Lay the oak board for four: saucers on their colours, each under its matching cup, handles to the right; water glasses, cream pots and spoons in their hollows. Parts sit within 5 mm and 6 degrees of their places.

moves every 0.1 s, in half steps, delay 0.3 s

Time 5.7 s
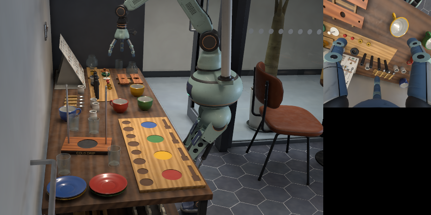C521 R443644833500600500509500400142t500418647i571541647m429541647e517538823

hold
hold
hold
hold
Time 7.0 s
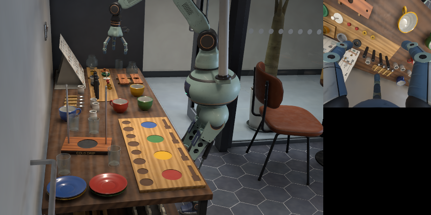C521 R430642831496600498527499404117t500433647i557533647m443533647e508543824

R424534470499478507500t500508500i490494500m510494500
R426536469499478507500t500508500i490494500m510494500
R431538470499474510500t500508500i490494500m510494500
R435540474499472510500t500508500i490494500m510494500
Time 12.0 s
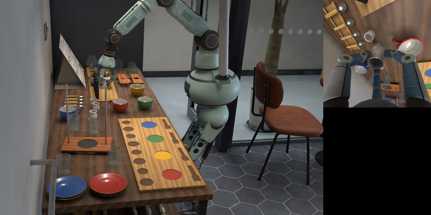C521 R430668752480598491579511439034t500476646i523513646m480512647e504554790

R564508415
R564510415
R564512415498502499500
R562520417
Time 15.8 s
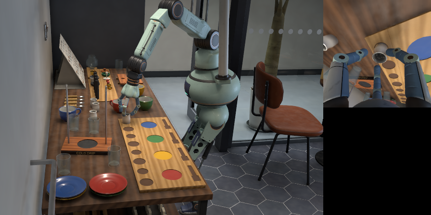C521 R462686709480598490575508434045t500470647i526515647m474515646e513565764

R419504568495516503500t500507498i492495497m508495497
R419504568495516503500t500502499i497498499m502499499
R422504568496518502500t500505499i494496498m505497499
R422504568496518502500t500498501i504502502m497501502
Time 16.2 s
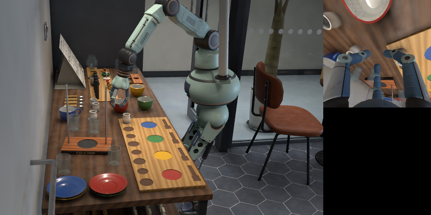C521 R445683723478597489566506425034t500475646i521512646m478513645e506564772

R422504568493518502500
R421502569493518502500
R422502568495516503500
R421504569495516503500
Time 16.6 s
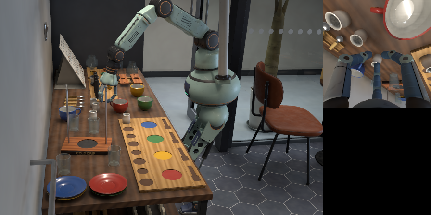C521 R427684738476596488555504417032t500476646i520512646m479512646e498567781

R421504569496518502500
R419504568494518500500
R422504568493516502500
R422504568495518503500
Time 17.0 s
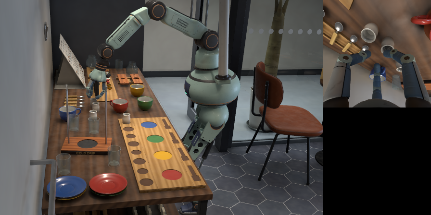C521 R410685754473596487544501410035t500475646i522513647m478512646e491574789

R422504568495518503500
R422504568493516502500
R420508566493516502500
R426514563493516502500
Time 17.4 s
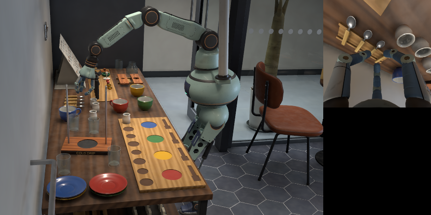C521 R392685769471595487532496405035t500475646i522513647m478512646e484585798

R444528547495514503500
R463538532497510503500
R483526514
R495508503
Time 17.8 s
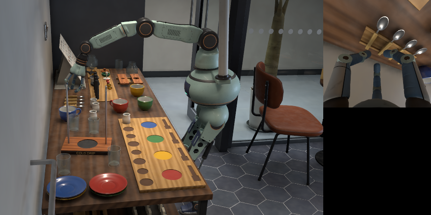C521 R377689782469594485521492403035t500475646i522513647m478512646e478603805

R498500499499500502500
hold
hold
hold
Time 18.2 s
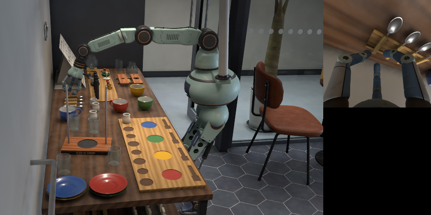C521 R375692784468594485519491402035t500475646i522513647m478512646e477610806

hold
R498512499500498500500
R496526499500496500500
R497532500
R498528499t500505500i494497500m505498500
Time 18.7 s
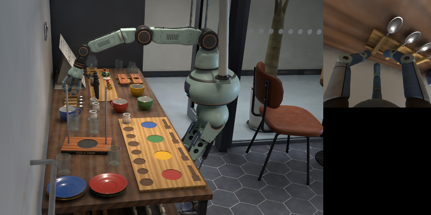C521 R374693784468593485520491402035t500475646i522513647m478512646e477612806

R500520500t500502500i498499499m502500499
R500512500t500504499i493496498m506497498
Rt500504500i495497500m504498500
Ri497498501m502498501
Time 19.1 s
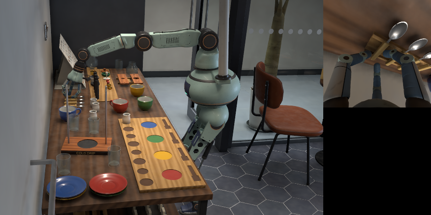C521 R374699784468593485521491403029t500478646i519511647m480512646e478620806

Rt500503501i497498501m502499501
Rt500504500i496498500m503498500
Rt500505500i495497500m504498500
Rt500501500i497498500m504498500
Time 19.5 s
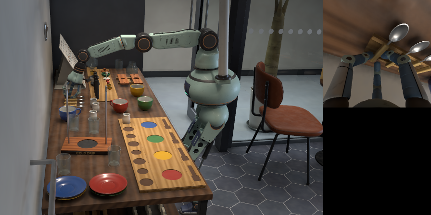C521 R374700784468593485521491403021t500482646i515509647m483510646e478621806

Rt500502499i497497498m502498499
Rt500506497i493495496m505496497
Rt500510495i490493493m508494494
hold
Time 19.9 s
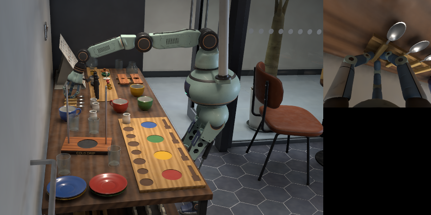C521 R374700784468593485521491403016t500483647i512508647m487509647e478620806

Rt500511496i494493496m505494497
Rt500510496i496492497m502495499
Ri497492497
Ri497491497m501494499
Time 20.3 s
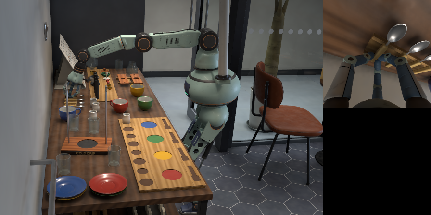C521 R374700784468593485521491403009t500484646i507507644m491507643e478620806

hold
R501496498
R504472498500502500500t500510495i497491496m499494499
R510442495500504500500
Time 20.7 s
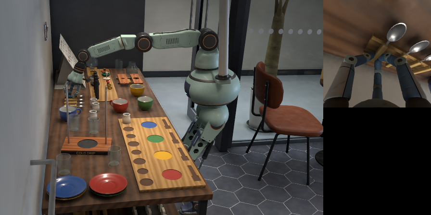C521 R374700784468593485521491403009t500484647i508507645m492507644e478620806

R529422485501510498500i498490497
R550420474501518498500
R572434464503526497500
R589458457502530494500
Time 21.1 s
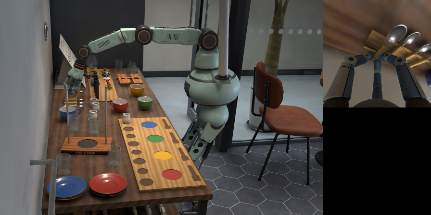C521 R377689782467593486517491402009t500483647i507506645m491506644e478602805

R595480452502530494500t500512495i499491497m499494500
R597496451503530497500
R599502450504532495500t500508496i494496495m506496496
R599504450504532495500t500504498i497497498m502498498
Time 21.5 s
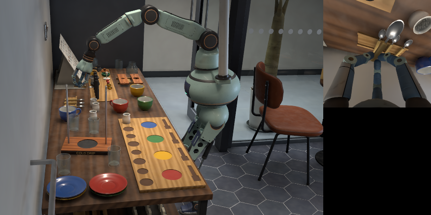C521 R395678773467594494495492400008t500485646i508505645m490506645e487575798

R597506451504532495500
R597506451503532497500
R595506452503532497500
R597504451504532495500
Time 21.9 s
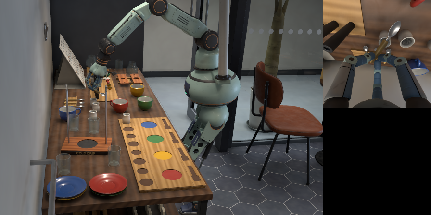C521 R417679762468595504472495404007t500486646i506507645m491507645e497564789

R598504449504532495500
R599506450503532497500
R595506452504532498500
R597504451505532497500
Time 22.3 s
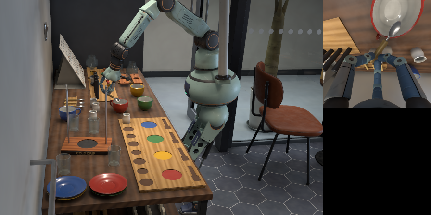C521 R438680751472595514450498414007t500486646i506507645m491507645e505559780

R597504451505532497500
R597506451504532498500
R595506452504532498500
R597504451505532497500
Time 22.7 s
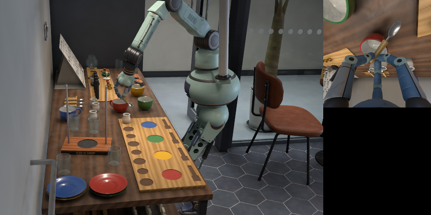C521 R460681741478595523430501428007t500486646i506507645m491507645e513558770

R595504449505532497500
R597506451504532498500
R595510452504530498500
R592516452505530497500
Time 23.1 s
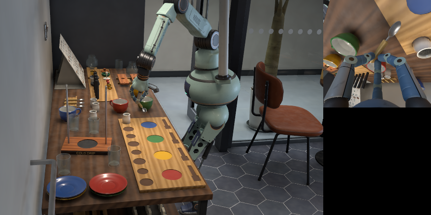C521 R482682730485594531415504447007t500486646i506507645m491507645e522559760

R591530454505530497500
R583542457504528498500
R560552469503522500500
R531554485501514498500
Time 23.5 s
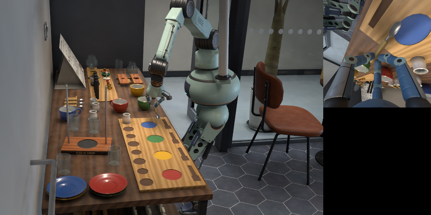C521 R503686720494592538405507468007t500486646i506507645m491507645e529565751

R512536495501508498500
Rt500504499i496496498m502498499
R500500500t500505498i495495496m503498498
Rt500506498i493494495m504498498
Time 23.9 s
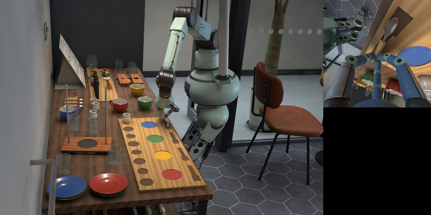C521 R512696715499591540402508480006t500487645i507506645m491505644e531574744

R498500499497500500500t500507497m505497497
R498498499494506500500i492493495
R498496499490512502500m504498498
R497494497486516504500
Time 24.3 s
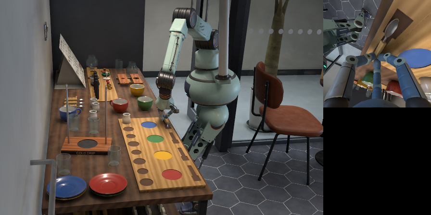C521 R512696715499592539402507481003t500488645i507507646m494504643e531573744

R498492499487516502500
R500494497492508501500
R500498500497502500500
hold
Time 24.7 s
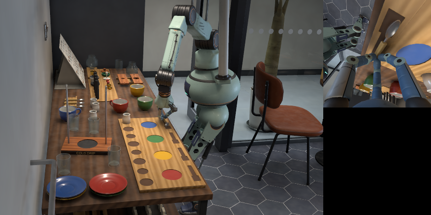C521 R512695714501595531400504491002t500489645i507507646m495503642e530569747

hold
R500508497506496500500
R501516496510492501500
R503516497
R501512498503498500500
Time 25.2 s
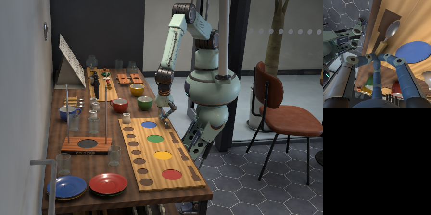C521 R511695714501595531400504492002t500489645i507507646m495503642e530570747

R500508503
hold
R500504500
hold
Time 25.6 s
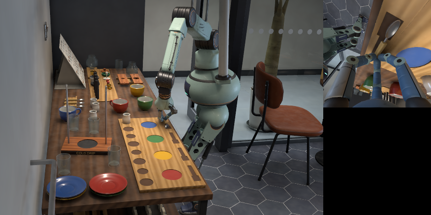C521 R512698714500594535401505488002t500489645i507507646m495503642e530573745

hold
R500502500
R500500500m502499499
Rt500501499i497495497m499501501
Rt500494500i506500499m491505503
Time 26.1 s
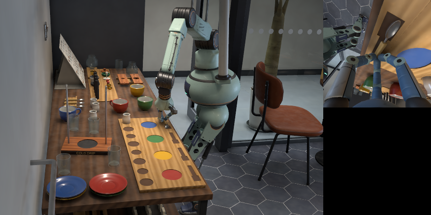C521 R512698714500594535401505488002t500489645i507507646m495503642e530573745

Rt500489501i512503500m487508504
Rt500489502i512505501m488507504
Ri510505502
Rt500498501i504502501m497502501
Ri503502501
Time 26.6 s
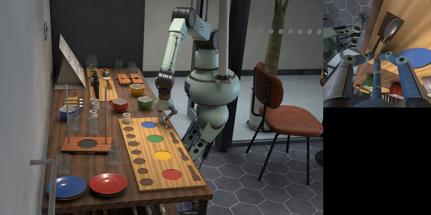C521 R512698714500594535401505488022t500480646i516509646m484509646e530573745

R500500500i503502501
hold
Ri504502502
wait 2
R496472502500498500500
R489440504498496499500
R470422514497488497500i500499500
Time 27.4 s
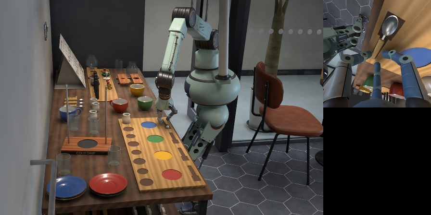C521 R512698714500594535401505488028t500478647i518511646m481511647e530573745

R448422524495478496500i498499499
R425438533494472498500
R408462538494468498500
R404486542494468498500
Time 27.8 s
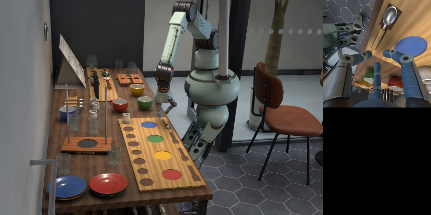C521 R507685716499594533402505481030t500478647i521512647m481511647e530562753

R401498542493466499500
R399504543494466500500
R400508544496466499500
R400508544496464499500
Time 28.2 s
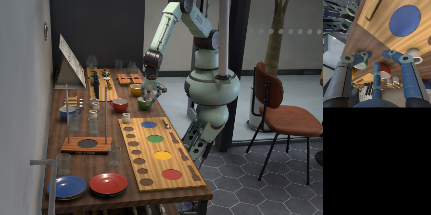C521 R487678725494596527409506458029t500478647i519511647m481511647e522557762

R399508543496464502500
R401508542495466503500
R401508542497466503500
R400508544497464503500
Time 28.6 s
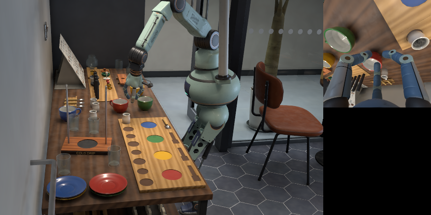C521 R464679734488597520424504435029t500478647i519511647m481511647e512559770

R400510544496464505500
R400510544498464506500
R399508543499466504500
R401508542499466504500
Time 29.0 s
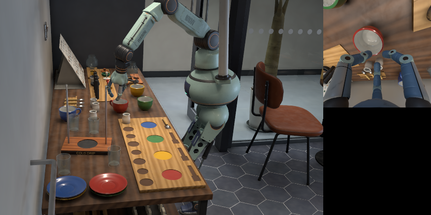C521 R442681743482597514444501417029t500478647i519511647m481511647e503564777

R400508544499464507500
R401508542499466507500
R400510544499466507500
R401510542501466508500
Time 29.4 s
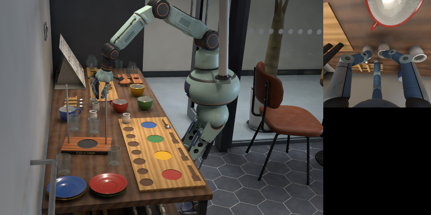C521 R420683753477597507467499405029t500478647i519511647m481511647e494572784

R400512541502466510500
R401516542502466510500
R406524541502466510500
R423532532501474508500
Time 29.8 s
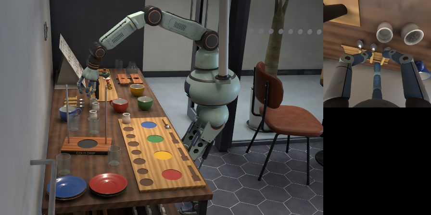C521 R397685763471596500493498400029t500478647i519511647m481511647e486585791

R448538521500482506500
R474526509500490506500
hold
hold
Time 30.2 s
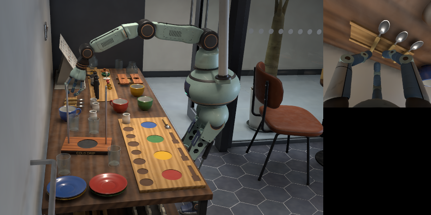C521 R379690771466594495515500401029t500478647i519511647m481511647e479608796

R501500498500500500500
hold
R498502499
R498514499
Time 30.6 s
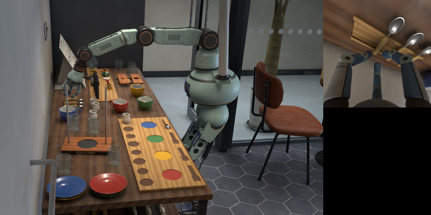C521 R377693771465593494518500402029t500478647i519511647m481511647e479609797

R498526499500498500500
R498530499
R498528499t500506500i496497500m505497500
R500520500
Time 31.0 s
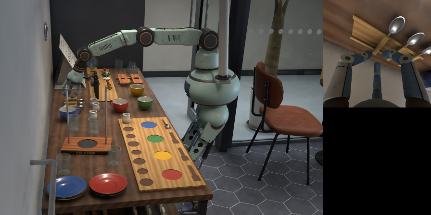C521 R377695771465593494518500402029t500478647i519511647m481511647e479613797

R500512500t500506500i496497500m505497500
Rt500502500m501499500
Rt500504498i496498498m505497497
Rt500507496i492496496m509494495
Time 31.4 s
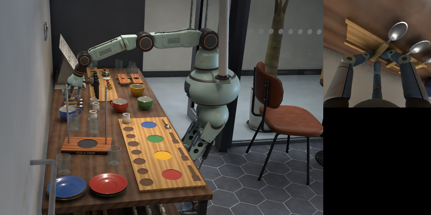C521 R376700771465593493519500402020t500483647i516509647m485509647e479618796

Rt500509495i490494494m511493494
Ri493494496m507494496
Rt500509496i496494498
Ri499495499m502493498
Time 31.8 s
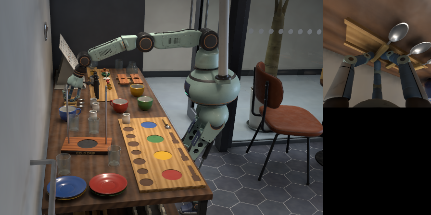C521 R376700771465593493519500402013t500484646i512508645m490508645e479618796

Ri499494498m501493498
hold
R500496500
R500476500
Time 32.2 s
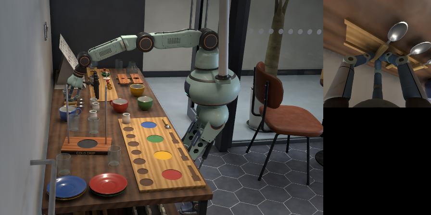C521 R376700771465593493519500402010t500484646i509507644m492507644e479618796

R500454500i500494499m500493499
R500444500
R500448500
R500468500
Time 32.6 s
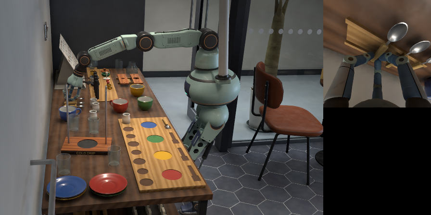C521 R376696771465593493519500402010t500484646i509507644m492507644e479612797

hold
R500500500t500511495i501494499m499493498
hold
hold
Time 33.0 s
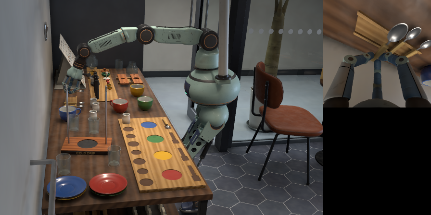C521 R376688771465593493519500402010t500484646i510507644m491506645e480607797

B499504500
B498510500
B498516500
B497522500
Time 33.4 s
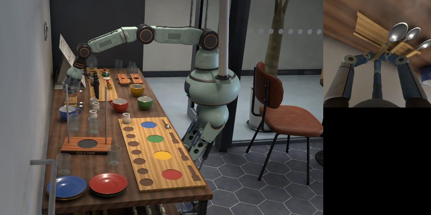C521 R376688771465593493519500402010t500484646i510507645m491506644e480606796

B496527500
B495530500
B495532500
B495534500
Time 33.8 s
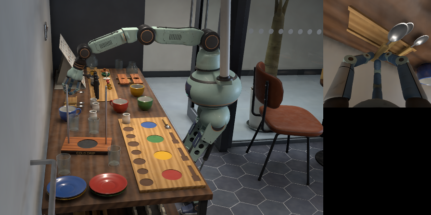C521 R378688763465593493519500402011t500484646i510507645m491506644e482606787

B495533500
B495531500
B495529500
B496525501
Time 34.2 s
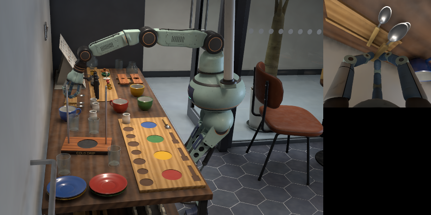C521 R382688749465593494519500402011t500484646i510507645m491506644e485606773

B497520501
B498514500
B499508499
hold
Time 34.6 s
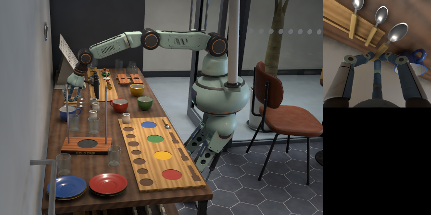C521 R385688736465593494519500402011t500484646i510507645m491506644e488607761

hold
hold
hold
hold
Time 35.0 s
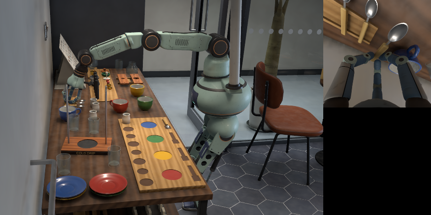C521 R385688734465593494519500402011t500484646i510507645m491506644e489606759

R500484500
R500466500
R500458500
R502464501
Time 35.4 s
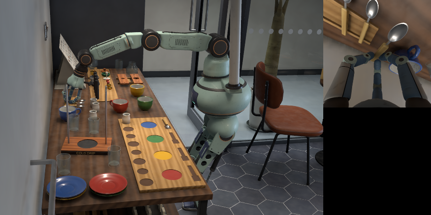C521 R385687734465593493519500402011t500484646i510507645m491506644e489606760

R500476500
hold
hold
hold
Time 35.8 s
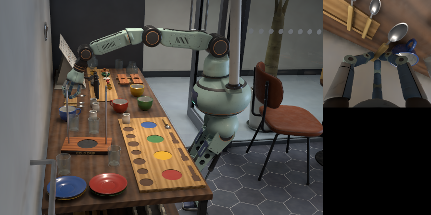C521 R385679734465593493519500402011t500484646i510507645m491506644e489600760

hold
B500505500
B499513500
B498520500
B497523500
